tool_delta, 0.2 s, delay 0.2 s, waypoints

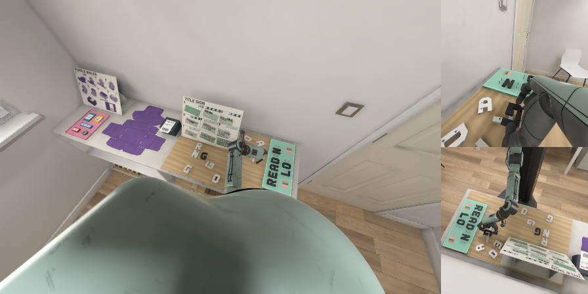R 240 870 505, 15 87 47, 95 1 -31, 30, tips 21 22 132, 22 89 132, 8 54 76, -13 51 68. Base. Head 41 58. Camera 937, 0 85 52, 100 0 0

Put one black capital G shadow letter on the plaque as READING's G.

R532537517501500497484t500509498i501492498m500500501r500500500 B501500500
